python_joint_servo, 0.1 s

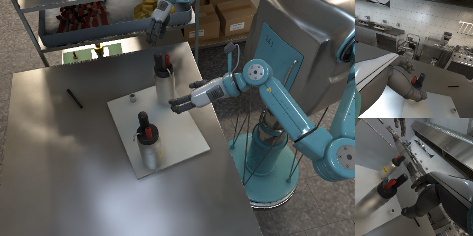R joints 116 101 -122 128 85 -26 -12, 413 -333 1107, 36 14 -92, 74 56 37, 62, tips 15 8 124, 24 85 126, 6 85 125. L joints 73 39 -66 127 32 -74 123, 494 34 1202, 29 -73 -62, -93 -36 0, 70, tips 15 -4 124, 21 -89 125, 4 -89 125. Torso joints 405. Base. Camera 758 554 1888, -25 -53 -81, -89 46 -3
right.servo_j([2.027, 1.755, -2.127, 2.239, 1.487, -0.455, -0.201])
right.gripper.move(0.062)
right.move_thumb(0.015, 0.008, 0.124)
right.move_index(0.024, 0.085, 0.126)
right.move_middle(0.006, 0.085, 0.125)
left.servo_j([1.270, 0.676, -1.149, 2.220, 0.566, -1.293, 2.141])
left.gripper.move(0.070)
left.move_thumb(0.015, -0.004, 0.124)
left.move_index(0.021, -0.089, 0.125)
left.move_middle(0.004, -0.089, 0.125)
torso.move(0.405)
base.move(0.000, 0.000, 0.000)

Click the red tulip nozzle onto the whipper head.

right.servo_j([2.130, 1.830, -2.310, 2.286, 0.951, -0.378, 0.396])
right.move_thumb(0.015, 0.007, 0.124)
right.move_middle(0.007, 0.086, 0.125)
left.servo_j([1.269, 0.675, -1.150, 2.221, 0.564, -1.294, 2.142])
